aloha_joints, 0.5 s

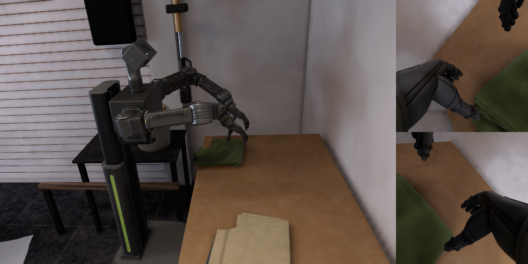R joints 97 -2 -111 87 62 -66 92, 512 125 131, -6 -1 -100, 99 14 -6, 75, tips 12 -4 105, 18 83 105, 3 83 105, -10 84 102, -23 83 89. L joints 98 68 -112 113 61 -50 49, 521 287 132, -7 1 -100, -99 13 7, 75, tips 13 4 105, 17 -83 106, 4 -83 105, -11 -84 102, -24 -84 88. Torso joints 697. Base. Camera 578 -1321 888, -16 89 -43, 99 14 -8
[1.709, 1.185, -1.961, 1.964, 1.068, -0.875, 0.856, 0.93, 0.013, 0.004, 0.105, 0.017, -0.083, 0.106, 0.004, -0.083, 0.105, -0.011, -0.084, 0.102, -0.024, -0.084, 0.088, 1.695, -0.034, -1.936, 1.518, 1.090, -1.160, 1.603, 0.92, 0.012, -0.004, 0.105, 0.018, 0.083, 0.105, 0.003, 0.083, 0.105, -0.010, 0.084, 0.102, -0.023, 0.083, 0.089, 0.697, 0.000, 0.000, 0.000]

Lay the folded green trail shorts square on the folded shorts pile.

[1.707, 1.181, -1.961, 1.958, 1.071, -0.873, 0.854, 0.93, 0.013, 0.005, 0.104, 0.017, -0.083, 0.105, 0.004, -0.084, 0.105, -0.011, -0.084, 0.102, -0.023, -0.084, 0.089, 1.693, -0.036, -1.936, 1.510, 1.092, -1.156, 1.595, 0.92, 0.012, -0.004, 0.105, 0.018, 0.082, 0.105, 0.003, 0.083, 0.105, -0.010, 0.083, 0.102, -0.023, 0.084, 0.088, 0.697, 0.013, 0.000, 0.000]
